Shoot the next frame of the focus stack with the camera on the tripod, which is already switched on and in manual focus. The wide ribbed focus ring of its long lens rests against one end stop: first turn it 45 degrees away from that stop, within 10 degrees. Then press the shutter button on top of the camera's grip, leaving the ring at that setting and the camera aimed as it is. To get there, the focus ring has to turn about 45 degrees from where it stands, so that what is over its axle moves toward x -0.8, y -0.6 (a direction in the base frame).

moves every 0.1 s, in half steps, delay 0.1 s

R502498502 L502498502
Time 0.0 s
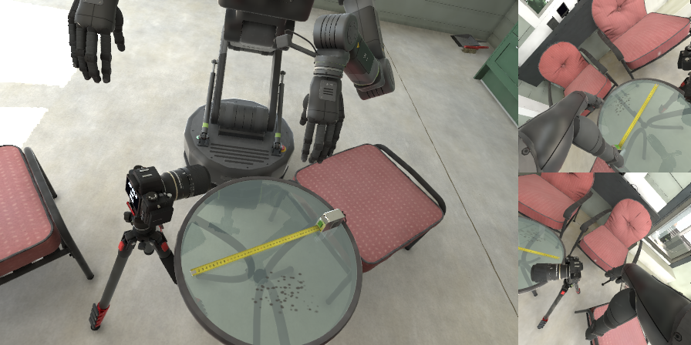C549 R441597397500600500496500400096t515488623i521606624m504606625r487607622l472604602e396585474 L546617377500600500503500600096t515512623i521394624m504394625r487393622l472396602e602611439

Rt507504501i500503499m500501500
Rt537527501i501509496m500509499r500504499
Rt558557487i503525486m500522495r499513495l497504497
Rt550582467i505530479m500539482r497528485l494509493
Rt510588453i505530475m500535479r496531480l490516486
Rt486562464i503516485m501522484r496521484l491516485
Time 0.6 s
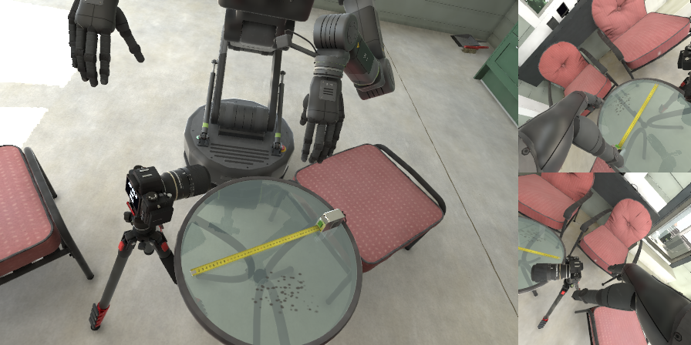C549 R441597397500600500496500400074t574540612i524627613m504630620r486621616l470606601e396585474 L546617377500600500503500600096t515512623i521394624m504394625r487393622l472396602e602611439

Rt480531481i501505495m501507493l494508492
R502496502t488509495i499498502m500499501r499502498
Rt495494506i493473520m499473518r500489509l499499500
Rt492479512i490441528m499427517r503447520l502477512
Rt483465511i492421520m501401482r506409497l510438505
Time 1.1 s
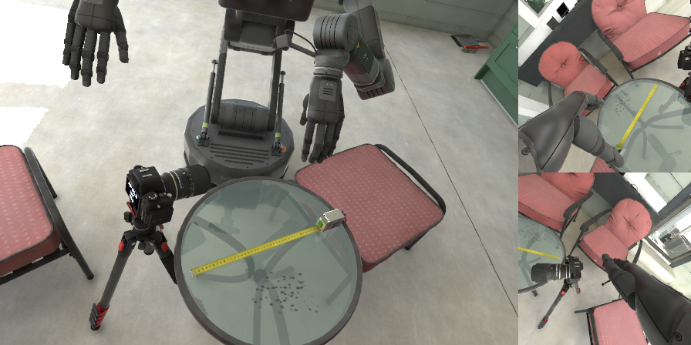C549 R441597397500600500496500400018t557597580i522626613m504635616r483635607l461616593e396585474 L546617377500600500503500600096t515512623i521394624m504394625r487393622l472396602e602611439

Rt471456500i497437506m503424453r507415458l515425476
Rt472463495i500466498m502466455r504453448l512448458
Rt482478494l507483464
Rm500499494l503499484
Rt498497497i501496499r500500497l501501494
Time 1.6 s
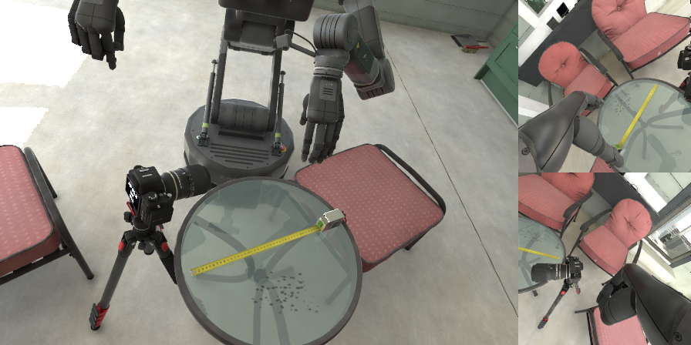C549 R441597397500600500496500400000t525547583i516554626m506543576r490540568l477538563e396585474 L546617377500600500503500600096t515512623i521394624m504394625r487393622l472396602e602611439

R507504488498498502500t498497498i501496499r500500498 L490506500502496504500
R513512471496494504500t498498499i501496499 L472518499504490510500
R522524449496488506500t498499499 L450532498507482516500
R529530431494486508500 L436542495509476522500e448522504
R532536423492484508500t499500500 L428548495511474527500e460508498
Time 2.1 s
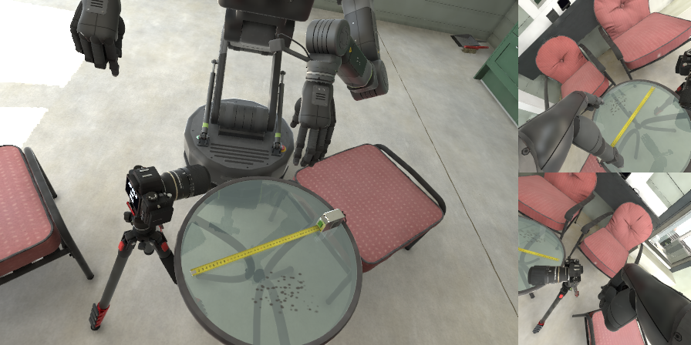C549 R444601389497600498502498400000t522544580i517548625m506543575r490540566l478539560e401589467 L538622377491600504494496600096t515512623i521394624m504394625r487393622l472396602e594614440

R534536421492484508500 L424550496511472527500e474494489
R534534423490484510500 L426546497511472527500e477490487
R534536421490482510500 L426548497511472527500e460504496
R532534423490484510500 L428546495511472527500e446516507
R532536423492484508500e534492460 L426550499511474527500
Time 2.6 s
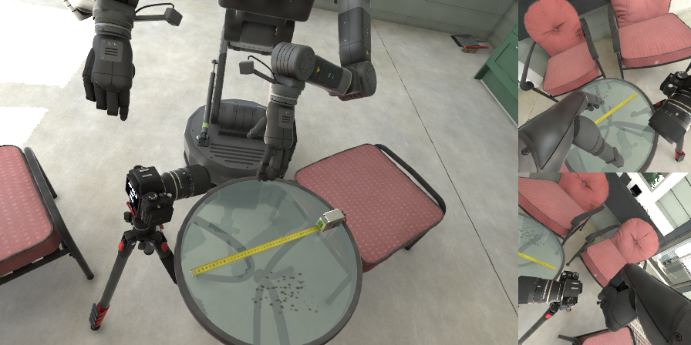C549 R451610369491599491517492402000t521544580i517548625m506543575r490540566l478539560e410594457 L519634375469595509474482595096t515512623i521394624m504394625r487393622l472396602e588614438

R534536421492484508500e526470457 L426550499511474527500
R532534421490484510500e526462455 L426548497511472527500
R527530433492486508500e526468461 L436542499509476522500e449510512
R518520451492488506500e523480471 L452530500505482516500e472498501
R511510473 L474516501504490508500e488494495
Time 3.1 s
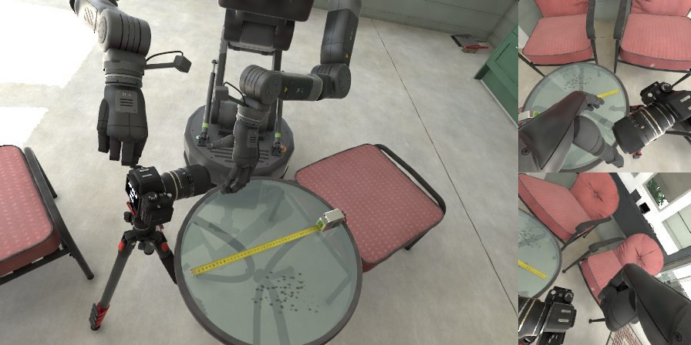C549 R459621349485597483531488406000t521544580i517548625m506543575r490540566l478539560e418588446 L498647374446584508458465584096t515512623i521394624m504394625r487393622l472396602e572619442

R506502490 L490504502e494496496
Le498498498
R502496502
hold
hold
hold
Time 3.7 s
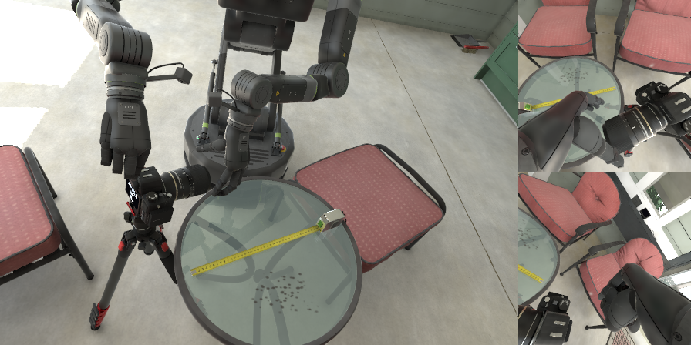C549 R460622345485597480534486407000t521544580i517548625m506543575r490540566l478539560e420587444 L495649374443582507456462581096t515512623i521394624m504394625r487393622l472396602e571618442

R502496504 L504494500
hold
R502496502
L502498502
hold
L498504504500500502500t500497501i500503501m500503500r500503500l500502501
L482528507498498502500t500495501m500502500r500504500l500503502e496494498
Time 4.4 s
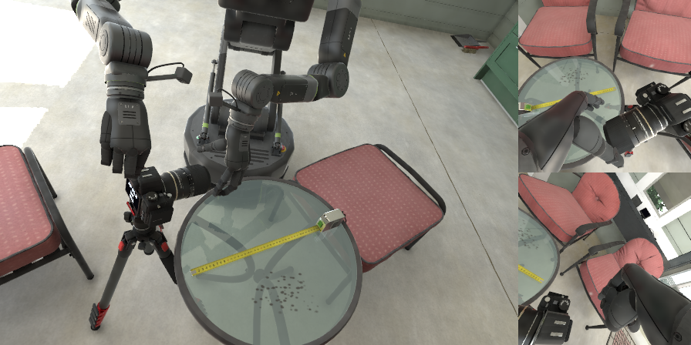C549 R460622345485597480534486407000t521544580i517548625m506543575r490540566l478539560e420587444 L495649374442581507456462581096t515512623i521394624m504394625r487393622l472396602e571618442

L466550508t500483504i500509503m500505501l500502501e492486492
L462554506t500497501i500502501m500501500e487482485
R502498502 L466550506t500503499m500501500e483482485
L474536505i500497499e482484489
L484522503e484490495
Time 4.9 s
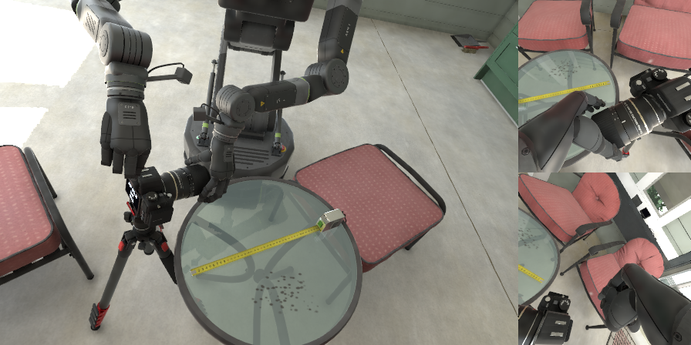C549 R460622345485597480534486407000t521544580i517548625m506543575r490540566l478539560e420587444 L486662375442581506455462581092t515506625i521400626m504397626r488397622l472400605e569615440

L494508504e490496500
hold
L502498502
hold
Lt500495501i500499500m500503500r500503500l500504502
R504498504 L502498500t500489501i500504500m500508500r500509500l500505502
R506498504 L502498500502502500500t500487500i500507499m500511500r500512500l500505502e500490492
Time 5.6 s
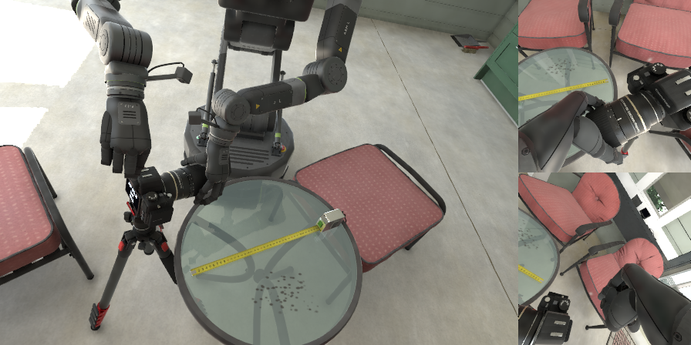C549 R460622345485597480534486407000t521544580i517548625m506543575r490540566l478539560e420587444 L484664376442581506455462581093t515508624i521400626m504398625r488398622l472401605e567614439

R510502506 Li500509499m500511500r500511500l500503501e500488490
R512502509 Lt500504500i500507499m500505500r500505500l500504502
R514504511 L504496498m500504500r500502500
R514504511 Lt500492501i500499500m500500499l500505502
R517508513 Lt500485500i500501500m500501499r500501500
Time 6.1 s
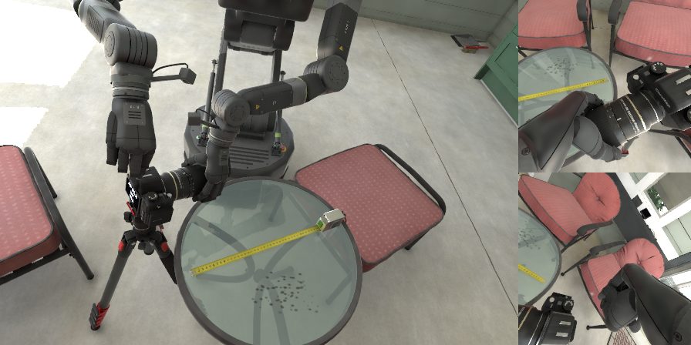C549 R462623346485597480534486407000t521544580i517548625m506543575r490540566l478539560e420588444 L485664375442581507456462581078t515504624i521411625m504410626r488410622l472409608e567613438

R517508513 L500496502498500500500t500481500i500504501m500502500r500502500
R521510513 L502496502492498496500t501485500m500504500e500492494
R521512515 L502496502484496491500m500505500e501486488
R523516517 L502496502477494485500e495482488
R521518515 L500496504473492481500i500505500e486482489
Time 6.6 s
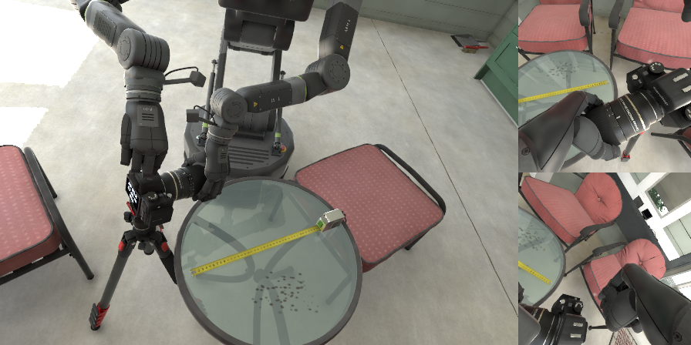C549 R467626349485597480534486407000t521544580i517548625m506543575r490540566l478539560e420590445 L484664376445583502454468583074t515499624i521410626m504410625r487410622l472412610e568611437

R521520515 L500496506471492481500t500486500m500504500r500503500e480482491
R521522515 L500498506471492481500
R519522515 L500498506473492481500
R517528515 L498498506473492481500
R515532513 L498498506471492481500
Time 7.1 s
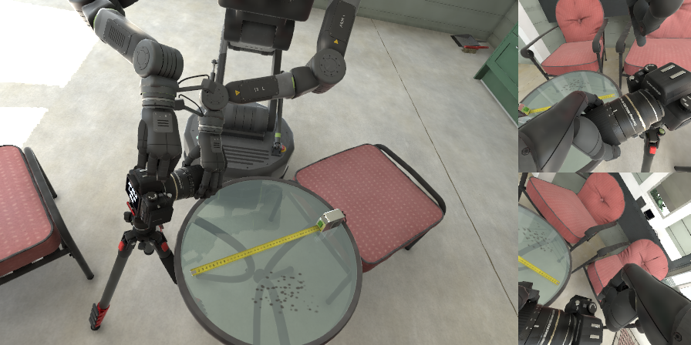C549 R472632353484597480534486407000t521544580i517548625m506543575r490540566l478539560e421593446 L484664376460589476445498584073t515499624i521410626m504410625r487410622l472412610e563608436

R514532509 L498498506471492481500
R510538506 L498498506471492481500
R506538504500498500500 L498498506473492483500e457516528
R500530502 L498498504479494487500
R498520500 L500498504486496491500
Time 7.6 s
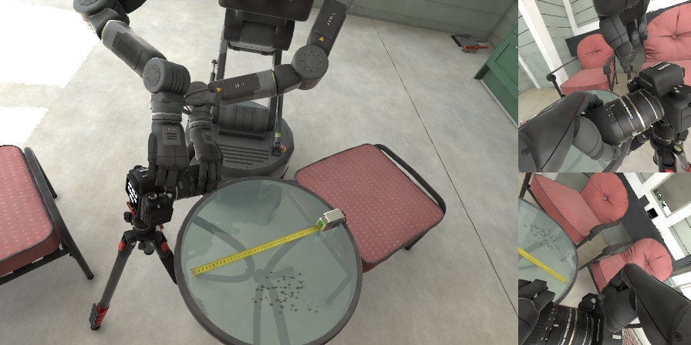C549 R475643355485597480534486407000t521544580i517548625m506543575r490540566l478539560e423598447 L484664376478584451442530576073t515498624i521410626m504410625r487410622l472412610e553611441

R500508500 L500498504492498496500
hold
hold
hold
hold
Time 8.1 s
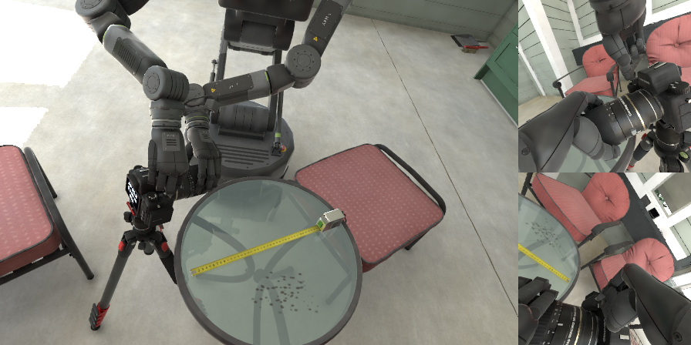C549 R475646355485597480535486407000t521544580i517548625m506543575r490540566l478539560e423599448 L484664376483582445442537573073t515498624i521409626m504410625r487410621l472412610e550612443

hold
L500498502
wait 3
R500502500
R498506500500502500500 Lt499487500
R500508500
R500506500
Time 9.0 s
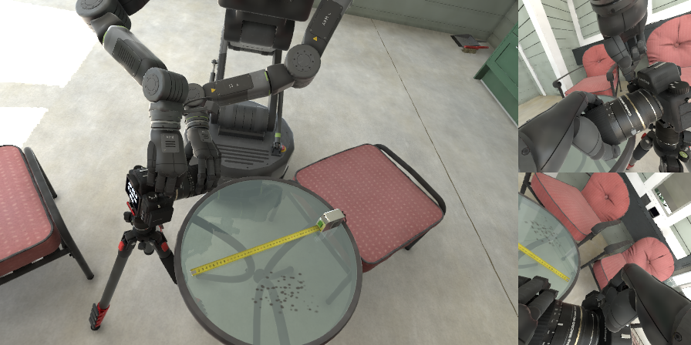C549 R474647354485597480534486407000t521544580i518548625m506543575r490540566l478539560e423599448 L484664376483582445442537573073t515498624i521409626m504410625r487410621l472412610e550612443

R500508500
R500508500
R502496502i499500500
hold
hold
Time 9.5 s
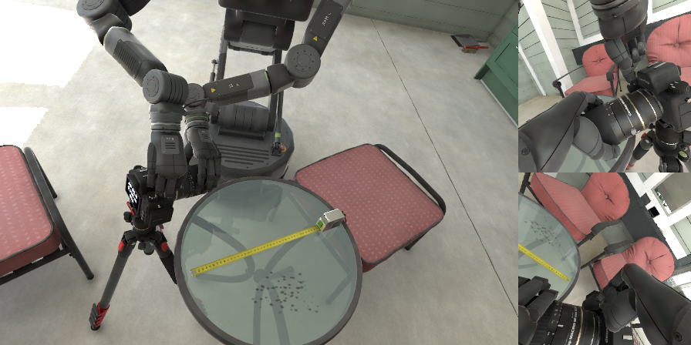C549 R474647354485597480534486407000t521544580i517548625m506543575r490540566l478539560e424599448 L484664376483582445442537573073t515498624i521409626m504409625r487410621l472412610e550612443

hold
R500498502
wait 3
R502490504 Lt498487500r501503500
R506470506
R512450507
R514432509
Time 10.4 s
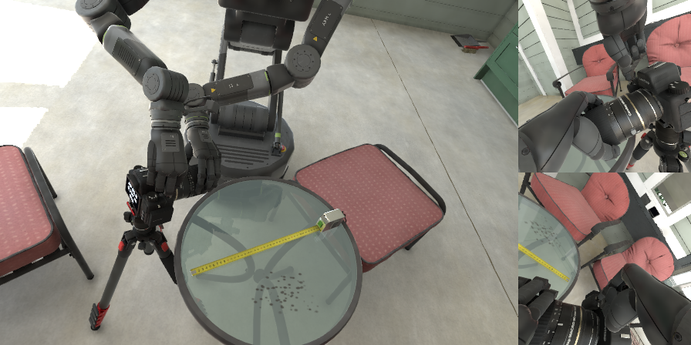C549 R475644355485597480534486407000t521544580i517548625m506543575r490540566l478539560e423597447 L484664376483582445442537573073t515498624i521409626m504409625r488410621l472412610e550612443

R514428509
R514432509
R514442509
R512450507
R510462506
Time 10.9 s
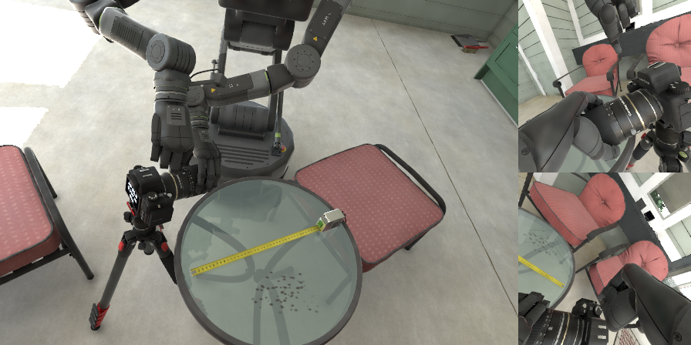C549 R478627357485597480534486407000t521544580i517548625m506543575r490540566l478539560e422591445 L484664376483582445442537573073t515498624i521409626m504409625r488410621l472412610e550612443

R506474504
R504484504
hold
hold
hold
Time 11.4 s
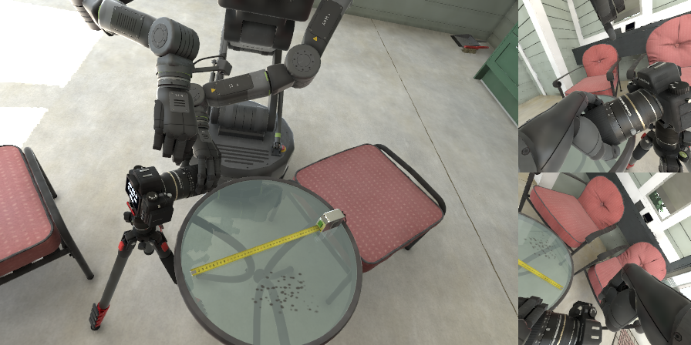C549 R479623357485597480534486407000t521544580i517548625m506543575r490540566l478539560e422590444 L484664376483582445442537573073t515498624i521409626m504409625r488410621l472412610e550612443

hold
hold
hold
hold
hold
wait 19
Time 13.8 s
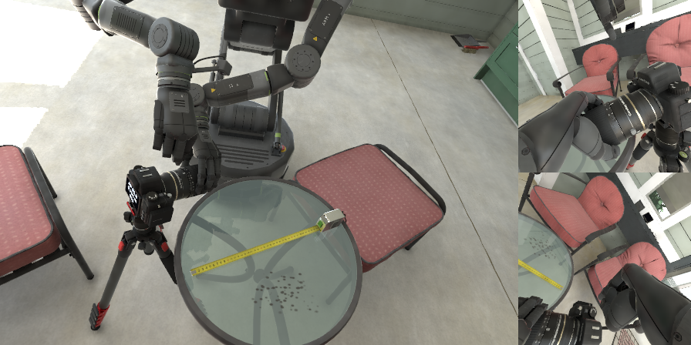C549 R479623357485597480534486407000t521544580i517548625m506543575r490540566l478539560e422590444 L484664376483582445442537572073t515498624i521409626m504409625r488410621l472412610e550612443

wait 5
L502496502t499492501i500503500m501503500r500502500
Lt500499500i500501500m500501500r500501500
L502494504t500501500i500499500m500499500r500499500l500499500
L502492506t500501500i500498500m500498500r500498500l500498499
L504486510t500502500i500498500m500498500r500497500l500497499
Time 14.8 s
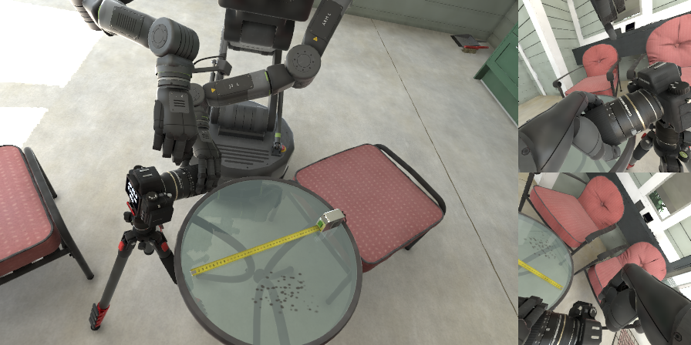C549 R479623357485597480534486407000t521544580i517548625m506543575r490540566l478539560e422590444 L484664376483582445442537573076t515499624i521408625m504409625r487409621l472412610e550612443

L505476514t500502500i500498500m500497500r500497500l500496499
L509460526t500507500i500493500m500493500r500493500l500493497
L514444537t500511499i500489499m500488500r500492500l500488495
L516432547t500510499i500491499m500489500r500489500l500489495
L516428549i500495499r500492500l499491496e527488481
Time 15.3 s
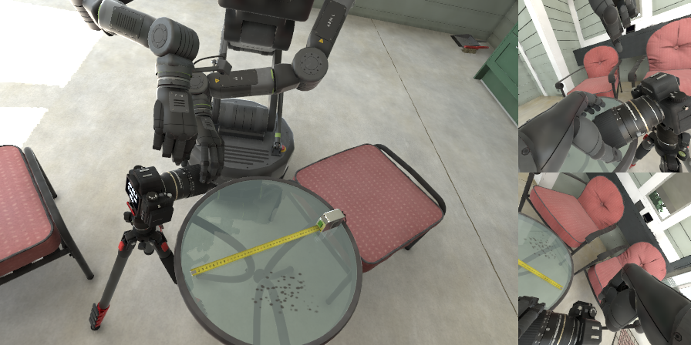C549 R479623357485597480534486407000t521544580i517548625m506543575r490540566l478539560e422590444 L486656382483582445442537573092t515507624i521399625m504400626r487401622l473405607e556612441

L514432547e519484483
L514442539l500498499e513488487
L511458529
L507470518
L504484510
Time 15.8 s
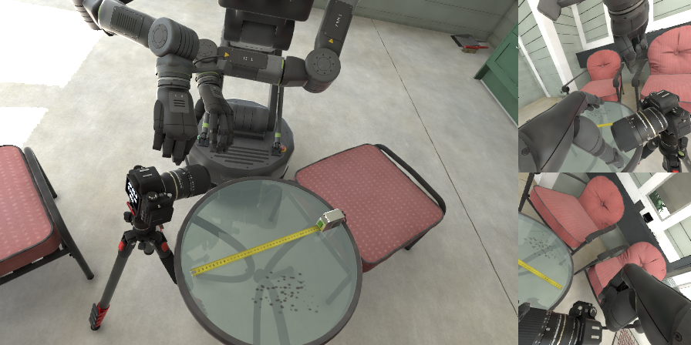C549 R479623357485597480534486407000t521544580i517548625m506543575r490540566l478539560e422590444 L489640392483582445442537573096t515513623i521394624m504394626r487393622l472396603e561609437

hold
L502498502
hold
hold
hold
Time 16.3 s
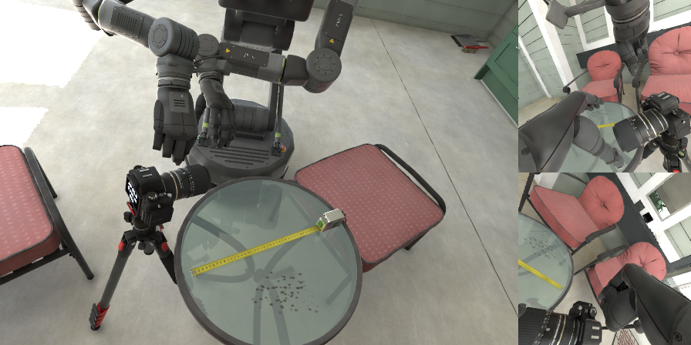C549 R479623357485597480534486407000t521544580i517548625m506543575r490540566l478539560e422590444 L489639393483582445442537573096t515513623i521394624m504394626r487393622l472396602e561609437

hold
hold
hold
hold
hold
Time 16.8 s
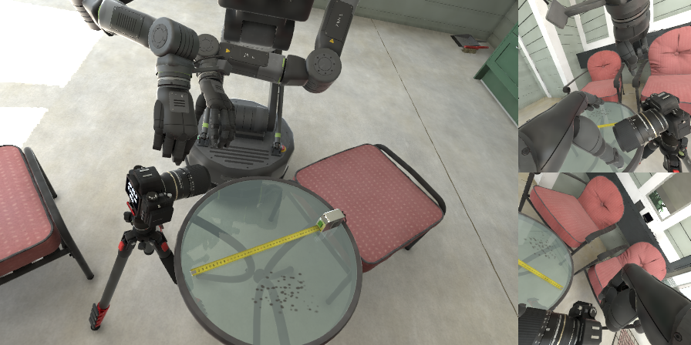C549 R479623357485597480534486407000t521544580i517548625m506543575r490540566l478539560e422590444 L489639393483582445442537573096t515513623i521394624m504394626r487393622l472396602e561609437

done
